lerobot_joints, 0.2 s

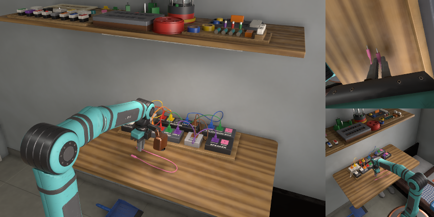R joints -13 -5 115 6 69 97, 578 138 47, -1 10 -99, 100 7 0, 9. Base. Camera -248 -594 864, 71 52 -48, 59 -81 1
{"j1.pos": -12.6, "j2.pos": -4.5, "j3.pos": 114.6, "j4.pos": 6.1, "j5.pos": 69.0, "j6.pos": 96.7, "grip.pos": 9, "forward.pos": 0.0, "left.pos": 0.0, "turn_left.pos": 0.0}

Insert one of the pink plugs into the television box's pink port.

{"j1.pos": -12.0, "j2.pos": -4.5, "j3.pos": 114.1, "j4.pos": 6.1, "j5.pos": 69.6, "j6.pos": 96.1, "grip.pos": 0, "forward.pos": 0.0, "left.pos": -0.1, "turn_left.pos": 0.0}
